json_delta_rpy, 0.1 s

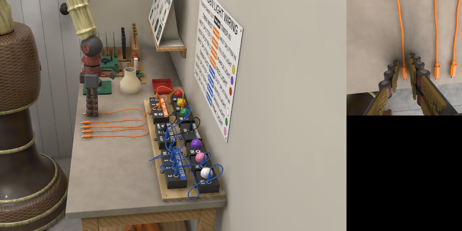R 374 -452 21, -5 0 -100, -26 -97 1, 19. Base. Camera 179 -1851 831, 31 80 -51, 94 -34 5

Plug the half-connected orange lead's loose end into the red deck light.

{"arm": {"grip": 0.05}}
